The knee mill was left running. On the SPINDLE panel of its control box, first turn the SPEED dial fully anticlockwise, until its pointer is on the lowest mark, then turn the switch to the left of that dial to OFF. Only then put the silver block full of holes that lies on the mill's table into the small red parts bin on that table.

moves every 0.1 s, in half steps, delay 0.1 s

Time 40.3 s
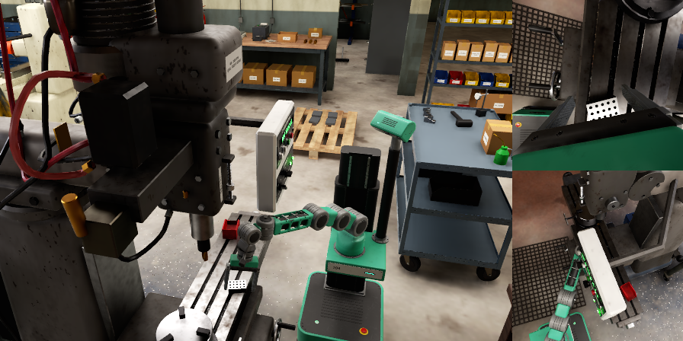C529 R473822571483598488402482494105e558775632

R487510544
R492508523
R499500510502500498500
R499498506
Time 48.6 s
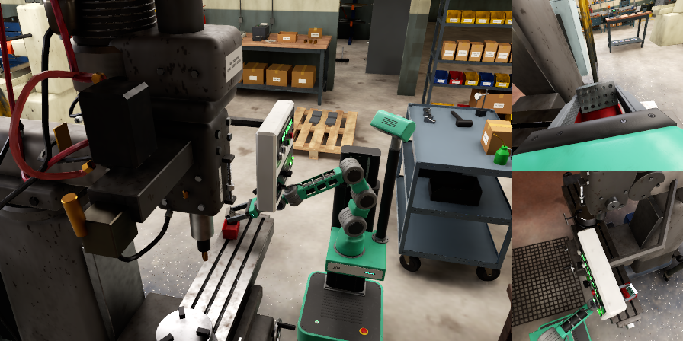C529 R460806682411542518516494598078e605740672

Re510514501
Re508514501
Re508514501
Re508514501
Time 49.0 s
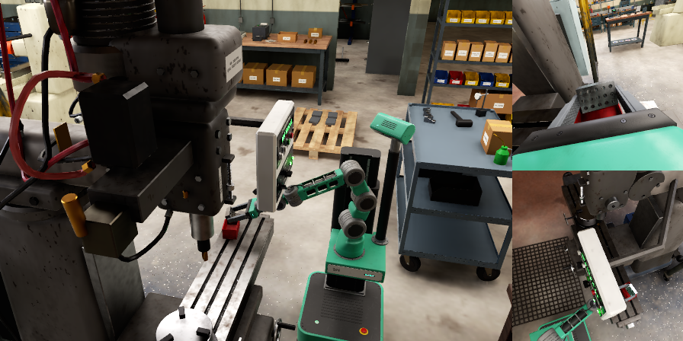C529 R460806682411542518516494598078e607743672

Re508514501
Re508514501
Re508514501
R500496500e508514501
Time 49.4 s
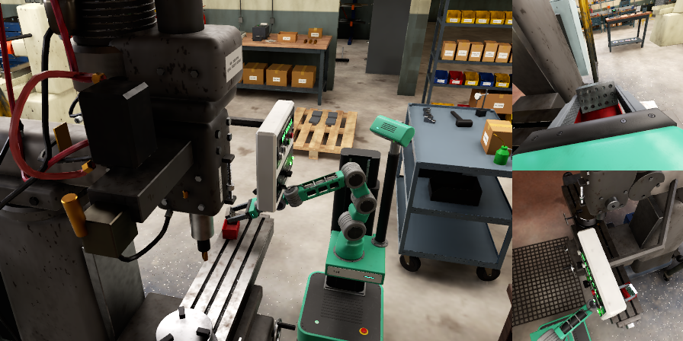C529 R460806682411542518516494598078e608746672

Re508514501
Re508514501
Re508514501
Re508514501
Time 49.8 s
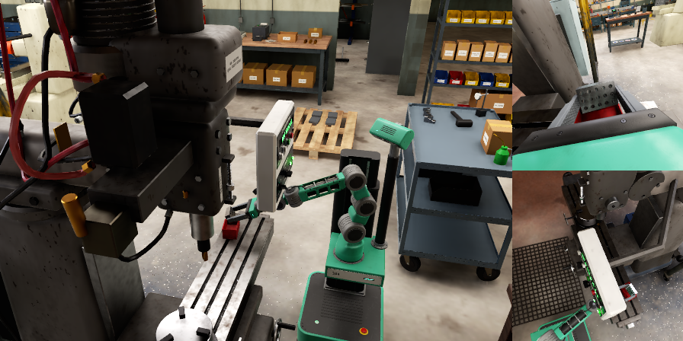C529 R460806682411542517516494598078e609749673

Re506514501
Re506512501
Re506512501
Re506512501
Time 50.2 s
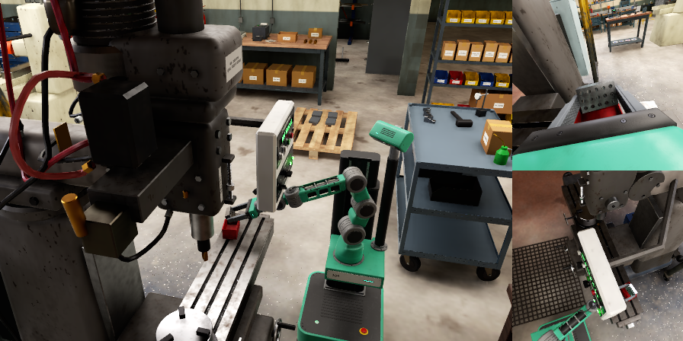C529 R460806682411542518517494598078e610752673

Re506512501
Re506512501
Re506512501
Re506512501
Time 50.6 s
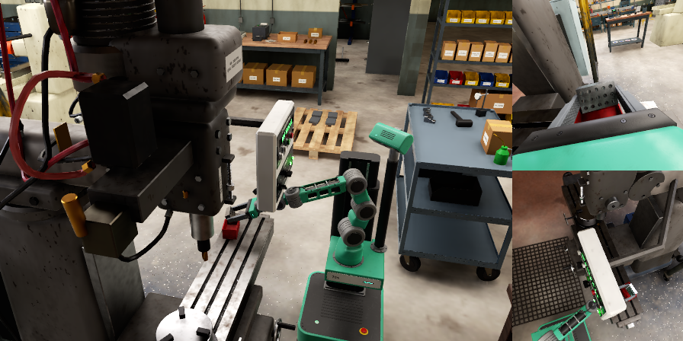C529 R460806682411542518516494598078e610755673

Re506512501
Re506512501
Re506512501
Re506512501
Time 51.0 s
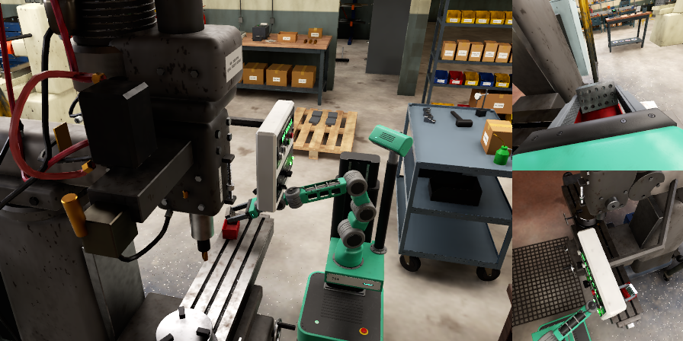C529 R460806682411542518516494598078e611757673

Re506512501
Re506512501
Re506512501
Re506512501
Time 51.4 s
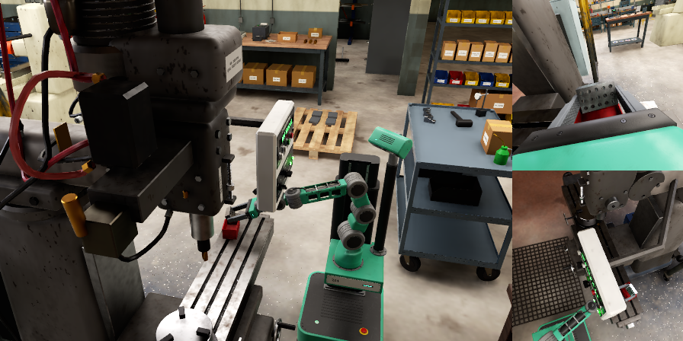C529 R460806682411542518517494598078e612760673

Re506512501
Re504512502
Re504512502
Re504512502
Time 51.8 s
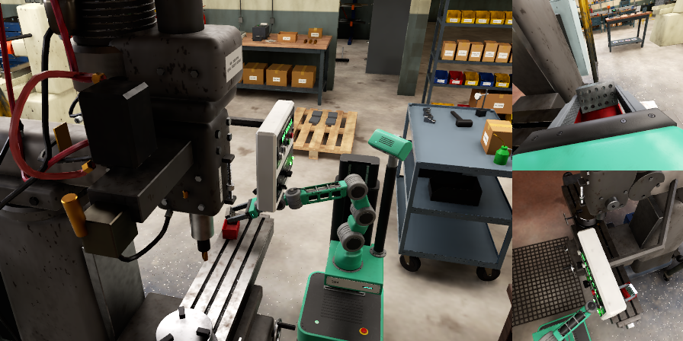C529 R460806682411542518517494598078e612763673

Re504512502
Re504512502
Re504512502
Re504512502
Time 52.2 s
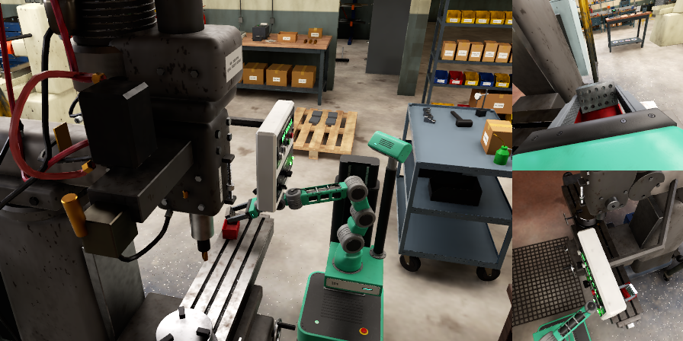C529 R460806682411542518517494598078e612765673

Re504512502
R502498500e504512502
Re504512502
R500498500e504512502
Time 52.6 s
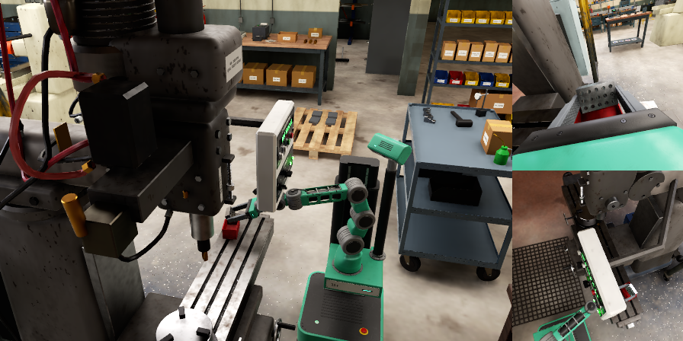C529 R460806682411542518517494598078e613768673

Re502512502
Re504512502
Re504512502
Re504512502
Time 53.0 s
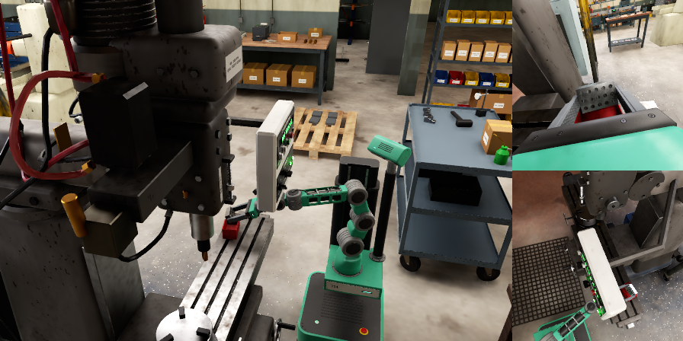C529 R460806682411542518516494598078e613770673

hold
hold
hold
hold
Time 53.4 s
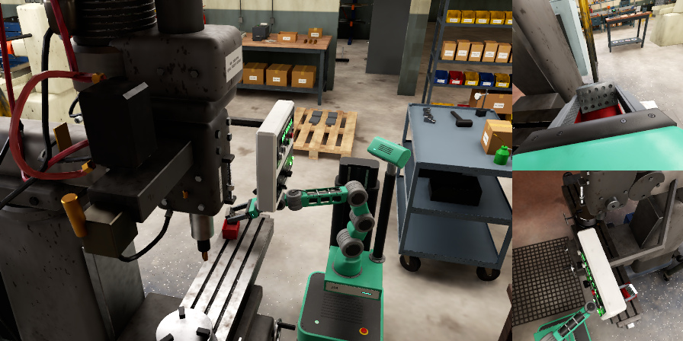C529 R460806682411542518517494598078e613772673

R502502498500500496500
R502506496497502488500
R499512494496506482500
R499518494498506478500
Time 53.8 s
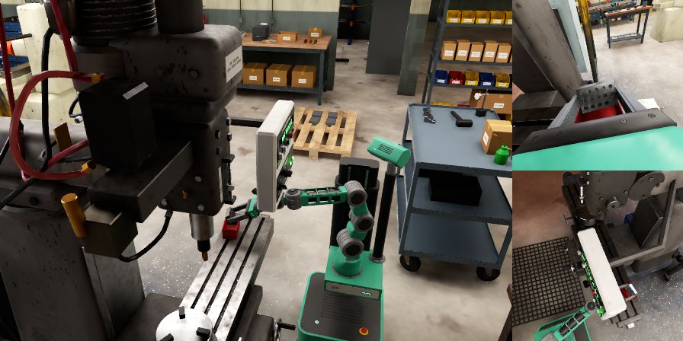C529 R460807681414547518517494598078e612771673

R502524496499504476500
R502528500499502472500
R500534500499500470500
R500532500499500470500
